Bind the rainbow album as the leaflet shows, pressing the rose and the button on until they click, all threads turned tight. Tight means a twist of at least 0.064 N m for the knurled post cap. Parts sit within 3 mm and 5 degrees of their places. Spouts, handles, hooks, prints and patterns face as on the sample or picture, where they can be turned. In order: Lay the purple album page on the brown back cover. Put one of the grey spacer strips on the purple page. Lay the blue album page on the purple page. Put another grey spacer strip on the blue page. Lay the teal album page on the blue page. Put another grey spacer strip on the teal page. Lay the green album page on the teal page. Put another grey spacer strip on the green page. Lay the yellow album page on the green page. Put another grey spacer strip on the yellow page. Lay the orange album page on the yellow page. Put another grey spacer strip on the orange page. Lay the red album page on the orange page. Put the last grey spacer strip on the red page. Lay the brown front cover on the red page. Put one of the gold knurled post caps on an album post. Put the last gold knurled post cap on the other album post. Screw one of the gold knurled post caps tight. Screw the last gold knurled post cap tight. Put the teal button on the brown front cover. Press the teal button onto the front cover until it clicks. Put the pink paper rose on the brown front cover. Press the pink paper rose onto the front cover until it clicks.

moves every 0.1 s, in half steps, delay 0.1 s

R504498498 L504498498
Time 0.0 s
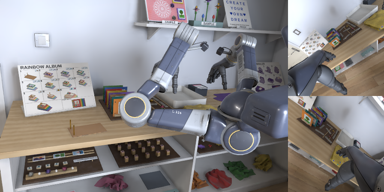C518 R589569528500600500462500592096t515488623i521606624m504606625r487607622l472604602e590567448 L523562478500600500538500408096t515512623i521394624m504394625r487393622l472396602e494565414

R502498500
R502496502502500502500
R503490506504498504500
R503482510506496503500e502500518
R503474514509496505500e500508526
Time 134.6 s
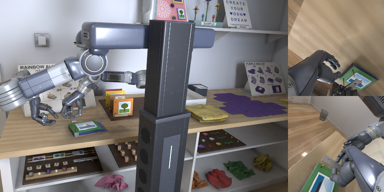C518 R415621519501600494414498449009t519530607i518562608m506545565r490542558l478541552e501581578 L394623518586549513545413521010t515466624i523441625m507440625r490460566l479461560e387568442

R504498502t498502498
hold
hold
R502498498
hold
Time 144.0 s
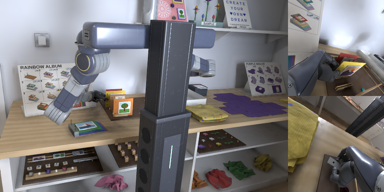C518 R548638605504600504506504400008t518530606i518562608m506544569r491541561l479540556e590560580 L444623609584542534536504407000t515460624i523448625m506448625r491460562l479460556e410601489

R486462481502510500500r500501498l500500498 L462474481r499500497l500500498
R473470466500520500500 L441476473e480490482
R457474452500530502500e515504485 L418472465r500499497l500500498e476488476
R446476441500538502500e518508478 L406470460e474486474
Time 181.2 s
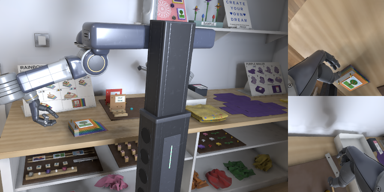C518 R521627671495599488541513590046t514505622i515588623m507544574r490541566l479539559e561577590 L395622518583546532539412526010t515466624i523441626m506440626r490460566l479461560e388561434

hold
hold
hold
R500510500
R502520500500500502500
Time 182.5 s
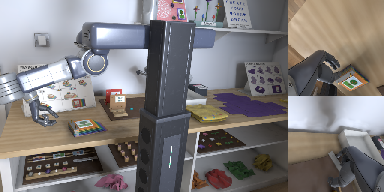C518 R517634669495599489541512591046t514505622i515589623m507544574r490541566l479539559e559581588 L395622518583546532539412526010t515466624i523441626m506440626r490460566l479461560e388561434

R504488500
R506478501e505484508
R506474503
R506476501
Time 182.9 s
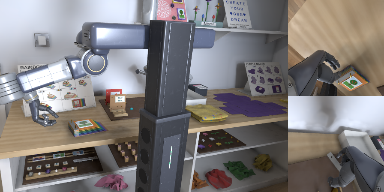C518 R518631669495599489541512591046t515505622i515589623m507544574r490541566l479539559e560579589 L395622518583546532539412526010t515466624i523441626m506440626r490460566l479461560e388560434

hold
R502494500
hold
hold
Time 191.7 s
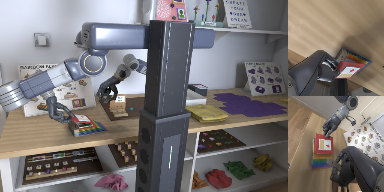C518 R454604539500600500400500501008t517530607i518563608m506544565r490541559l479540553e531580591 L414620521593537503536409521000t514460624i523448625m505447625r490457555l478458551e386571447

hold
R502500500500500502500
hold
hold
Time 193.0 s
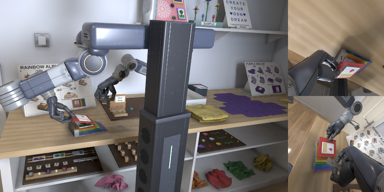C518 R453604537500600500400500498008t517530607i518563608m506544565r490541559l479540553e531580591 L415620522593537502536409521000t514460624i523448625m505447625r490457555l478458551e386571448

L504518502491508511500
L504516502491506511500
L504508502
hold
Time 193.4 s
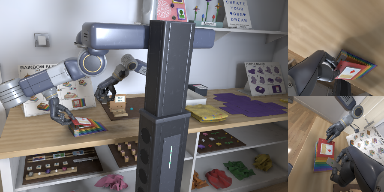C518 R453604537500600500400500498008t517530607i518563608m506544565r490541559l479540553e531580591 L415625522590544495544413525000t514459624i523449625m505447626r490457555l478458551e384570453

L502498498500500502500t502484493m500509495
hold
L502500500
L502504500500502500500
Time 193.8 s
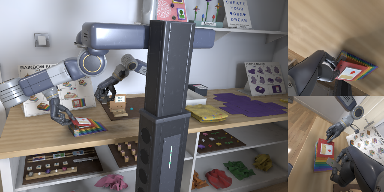C518 R453603537500600500400500498008t517530607i518563608m506544565r490541559l479540553e531580591 L415625522589545495544414525000t514460624i523449625m506447626r490457555l478458551e384570453

L502506500498504500500
L502510500
L502512498
hold
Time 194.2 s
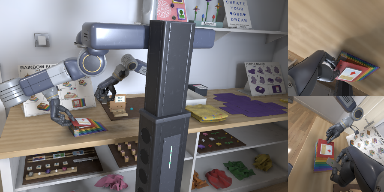C518 R453604537500600500400500498008t517530607i518563608m506544565r490541559l479540553e531580591 L415627522589544493545414525000t514460623i523449625m506446626r490457555l478458551e384571454

L502502500
Li499508497
hold
R500500498500498500500 Lt502487496i499506498m500506497
R487506487500486498500 L504500500t501496499i499502499m500502499
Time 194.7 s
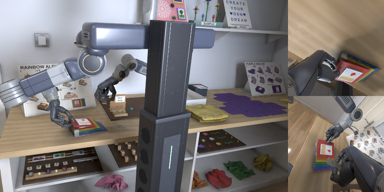C518 R453604537500600500400500498008t517530607i518563608m506544565r490541559l479540553e530580591 L415627522589544494545414525000t513460624i524450625m506447625r490457555l478458551e384571454

R470514475498470496500 L504498500t500501500i499499500m500499500
R446520463497458494500 L504498502t500502500i499498500m500498500
R426522455495452494500 L504498500t500503500i499496500m500496500
R413526446496458496500e412480480 L491498493t500503500i500496500m500495500
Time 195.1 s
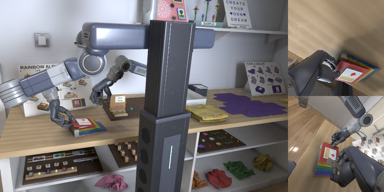C518 R444607531504600499404504473008t517530607i518563608m506544565r490541559l479540553e519578590 L415627522589545493545414525001t513463624i523449625m506446625r490457555l478458551e384571454

R409528444498466498500e409482470 L476498484i500495500
R419526451498476498500e420488465 L464496481
R434522460498484500500e439494465 L456494482t500499499i500496500
R453522470498488502500e457498472 L445486489t501499500i501497501m500499500r500501502l500501501
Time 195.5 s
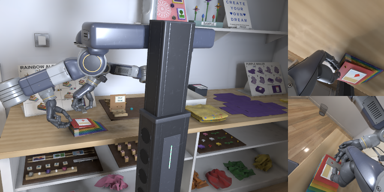C518 R426613521507600498412506453008t517530607i518563608m506544565r490541559l479540553e504575585 L410627520589545494545414525008t513466624i523445625m506442625r490457555l478458551e384569452

R468522479498492502500 L437480496t501500500i501497501r500502506l501502505
R483526490 L448482501r500502504l500501504
R496528496500500500500 L464486499r500503504l500501503
R502520498 L482492500t501501501r500502504l500500502
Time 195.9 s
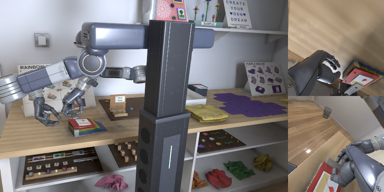C518 R418619516507600498415505447008t517530607i518563608m506544565r490541559l479540553e497576579 L396623518589544494545414525009t514465624i523441625m506441625r490459560l478460555e382565453

hold
Ll501500502
Lr500500502
R504500502 Ll500500502
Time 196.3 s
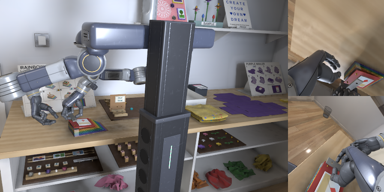C518 R418621516507600498415505447008t517530607i518563608m506544565r490541559l479540553e497576579 L394623518589544494545414525010t515466625i523441625m506441625r490461564l478460557e382565453

R506514503498500504500 Lr500499501l500500502
R508526503497498506500 Lr500499501
R508528501497498506500t499502498i501495497m500501500r499501499l500501499
R506524501496500504500
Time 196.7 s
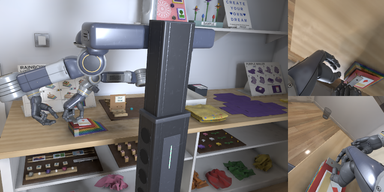C518 R419625517505600496416502446008t517530607i518563608m506544565r490541559l479540553e500579579 L394623518589545494545414525010t515466625i523441625m506441625r490460566l478460559e382565453

R504520500
R502516500
R502508500
R504502500
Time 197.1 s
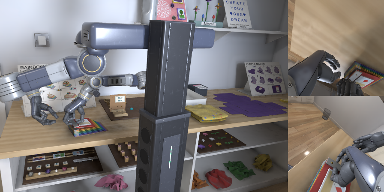C518 R419629517503600495415500447009t517530606i518563608m506545565r490542558l478541552e503582578 L394623518589545494545414525010t515466625i523441625m506441625r490460566l478460559e382565453

hold
R506502499
R504502500
R502500500
hold
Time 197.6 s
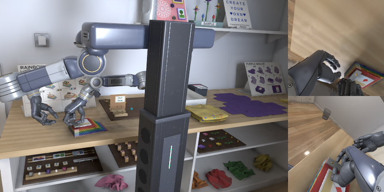C518 R419629517504600495415500447009t517530606i518563608m506545565r490542558l478541552e503583578 L394623518589544494545414525010t515466625i523441625m506441625r490460566l478460559e382565453

hold
hold
R502500500502502500500
R502500500502504500500
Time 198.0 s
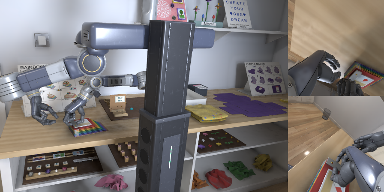C518 R419629517503600495415500447009t517530606i518563608m506545565r490542558l478541552e503582578 L394623518589545494545414525010t515466625i523441625m506441625r490460566l478460559e382565453

hold
R504502500
R504504500
R502504500
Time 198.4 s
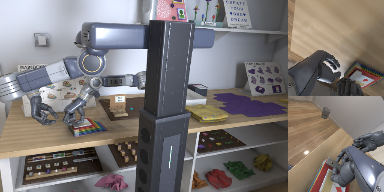C518 R419630517504600496415501448009t517530606i518563608m506545565r490542558l478541552e503583578 L394623518589545494545414525010t515466625i523441625m506441625r490460566l478460559e382565453

hold
hold
hold
R502502498500500502500
hold
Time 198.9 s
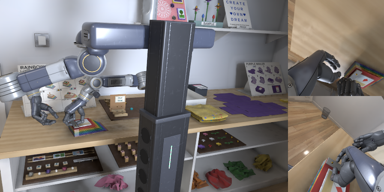C518 R419630517503600496415500448009t517530606i518563607m506545565r490542558l478541552e503583578 L394623518589545494545414525010t515466625i523441625m506441625r490460566l478460559e382565453

R502502498
hold
hold
R502500500
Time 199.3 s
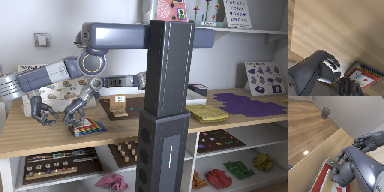C518 R419630517503600496415500448009t517530606i518563607m506545565r490542558l478541552e503583578 L394623518589544494545414525010t515466625i523441625m506441625r490460566l478460559e382565453

R502500502
hold
R504500500
hold
R502500500
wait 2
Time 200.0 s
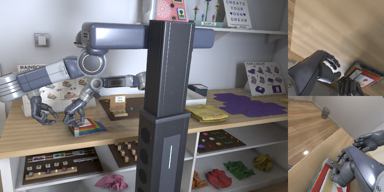C518 R419630517503600496415500448009t517530606i518563607m506545565r490542558l478541552e503583578 L394623518589545494545414525010t515466625i523441625m506441625r490460566l478460559e382565453

R502498500t500501499i501496498
R502496500t500501500i500499500
Rt500499500i500501500
R502496500t500498500i500502500
R504484500t499496500i499504500e493486507
R504468498t499495500i499506500m500499504r500500502l500500502
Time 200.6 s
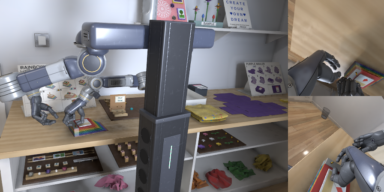C518 R419630517503600496415500448010t517529606i518564607m506545565r490542558l478541552e503583578 L394623518589545494545414525010t515466625i523441625m506441625r490460566l478460559e382565453

R502458498t500496500m500500506l500500503
R502454498m500500506r501497504l500500503
R504460500m500500505r500498504l501497504
R504470500l501498503
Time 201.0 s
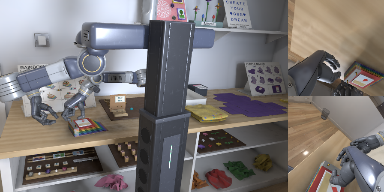C518 R419621517502600496415500448018t517524606i517569608m506544571r490540561l478541555e501578580 L394623518589544494545414525010t515466625i523441625m506441625r490460566l478460559e382565453

R502484500r500500502l501499503
Rr500500502
Rm500500501r500500502
Rl500500501
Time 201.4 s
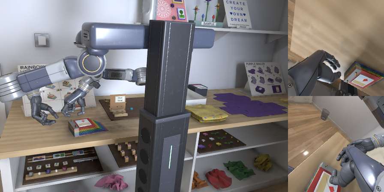C518 R419618517503600496415500448018t517524606i517570608m506544574r490540565l479539559e500578580 L394623518589545494545414525010t515466625i523441625m506441625r490460566l478460559e382565453

hold
R502498502 L502498502 B499500500
R501498506 L500498504 B497500500
R499500510 L499498508 B495501500
R497500510 L497498512 B493501500
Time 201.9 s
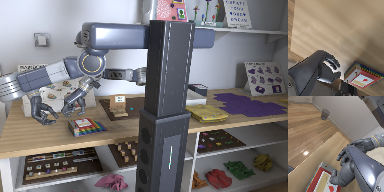C518 R419618517503600496415500448018t517524606i517570608m506544574r490540566l478539560e501578580 L394623518589544493545414525010t515466625i523441625m506441625r490460566l478460559e382565453

R495498514 L495498514e492492521 B492502500
R496498518 L493498517 B490502500
R494498521 L494498521 B489502500
R492500523 L494498523 B487502500
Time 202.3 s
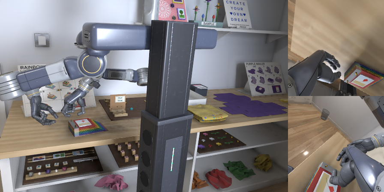C518 R419618517503600496415500448018t517524606i517570608m506544574r490540566l478539560e503577576 L394623518589544493545414525010t515466625i523441625m506441625r490460566l478460559e382564453

R492498525 L492498525 B486502500
R492498525 L492498525 B485502500
R492498527e501490506 L492498527 B485502500
R490498527 L491498529 B485503500
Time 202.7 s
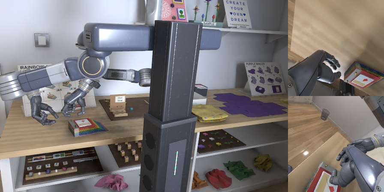C518 R419618517503600496415500448018t517524606i517570608m506544574r490540566l478539560e507576571 L394623518589544493545414525010t515466625i523441625m506441625r490460566l478460559e384563454

R491500529 L490498527 B485503500
R490500527 L490500527 B485503500
R490498527 L490500525 B485502500
R492498525 L492498525 B486502500
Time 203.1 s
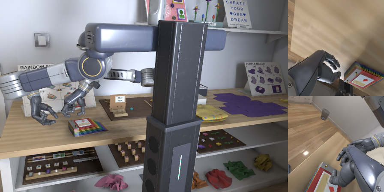C518 R419618517503600496415500448018t517524606i517570608m506544574r490540566l478539560e509575565 L394623518589544493544414525010t515466625i523441625m506441625r490460566l478460559e386563454

R494498523 L494498523 B487502500
R494500521 L494498521 B489502500
R494500519 L494498519 B490502500
R495498516 L495498516 B491502500
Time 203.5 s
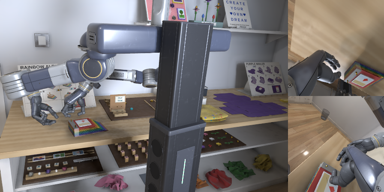C518 R419618517503600496415500448018t517524606i517570608m506544574r490540566l478539560e511575562 L394623518589544493545414525010t515466625i523441625m506441625r490460566l478460559e388563455

R497498512 L497498512 B492501500
R499498508 L499498508 B495501500
R501498506 L501498506 B497500500
hold
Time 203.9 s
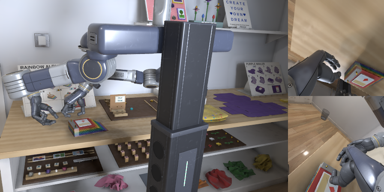C518 R419618516503600496415500448018t517524606i517570608m506544574r490540566l478539560e512575558 L394622518589544494545414525010t515466625i523441625m506441625r490460566l478460559e389562456

hold
hold
hold
hold
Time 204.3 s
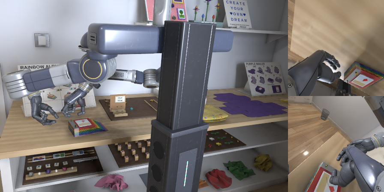C518 R419618517503600496415500448018t517524606i517570608m506544574r490540566l478539560e512575558 L394623518589544494545414525010t515466625i523441625m506441625r490460566l478460559e389562456

Rt500499502i500503504m500500502
Rt501491512i500512514m499503518
Rt502478517i502525517m499522540
Rt499469513i505528511m500544544
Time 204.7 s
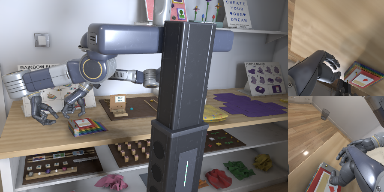C518 R419618517503600496415500448036t518514618i517584622m505547595r490540566l478539560e512575558 L394623518589545494545414525010t515466625i523441625m506441625r490460566l478460559e389562455

Rt500474505m501553531
Rt498486500i505510499m501543511
Rt498494499i503505499
hold
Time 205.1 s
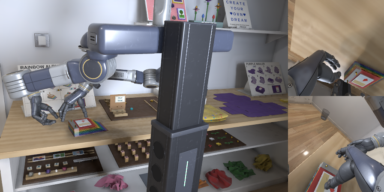C518 R419618517503600496415500448096t516489623i523605624m506604625r490540566l478539560e512575558 L394623518589545494545414525010t515466625i523441625m506441625r490460566l478460559e389562455

hold
R519496512496506502500t500502501i500495501m500497500
R537492529490514503500t500510501i500485501m500488500
R556492543484520505500t500512501i500485501m500487500
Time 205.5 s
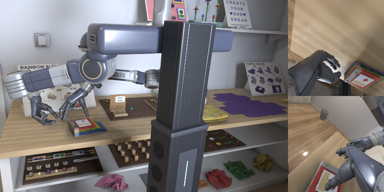C518 R422617520501600492412497453095t515490624i524599625m506601625r490540566l478539560e518577560 L394623518589544494545414525010t515466625i523441625m506441625r490460566l478460559e389562455

R569492554481524508500t500513501i500488500m500488500
R582492565477530508500i500488500m500488500e617546507
R591494570474534506500i500488500m500488500e628548490
R593498574473538509500t500503498i500488500m500488500e629554466
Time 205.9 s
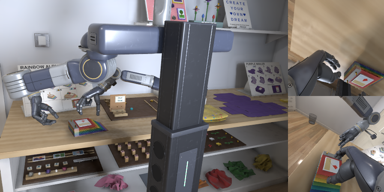C518 R439616533491597476404485475064t515504625i524582625m506585625r490540566l478539560e544588561 L394622518589544494545414525010t515466625i523441625m506441625r490460566l478460559e389562455

R595504576471540509500t500508499i500488500m500488500e623556444
R595508578469540509500t500510500i500488500m500488500e609554424
R593512578467542509500t500511500i500488500m500488500e590550409
R590516582465544509500t500511500i500494500m500490500e570542405
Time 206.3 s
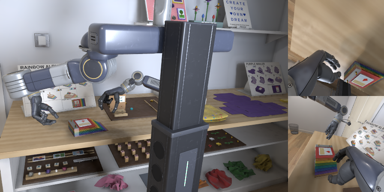C518 R457616548475589462403476507043t515512625i524569626m506571625r490540566l478539560e564598550 L394622518589545494545414525010t515466625i523441625m506441625r490460566l478460559e389562455

R586516586465546511500t500511500i500496500m500495500e546534411
R579516593463548511500t500511500m500497500e527526427
R571514598463550511500t500502500i500498500e511518449
R562510603461550512500t500504499i500497499m500496499r500501499l500500499e503510470
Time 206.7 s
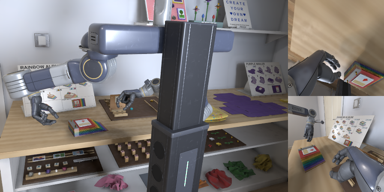C518 R476619570448571452419475553023t515525625i524563626m506564625r490540566l478539560e576607526 L394623518589545494545414525010t515466625i523441625m506441625r490460566l478460559e389562456

R554508604461550512500t500504500i500500499m501500500r500500501l501500500e501504486
R545506598463548511500t500504500i500499500m500499500r500500501e500500498
R538504591467546509500t500506499i500499500m500499500r500500498l500500498e500498504
R529502576473538509500t499502500i500501500m500501500r500501500l500500501e499496510
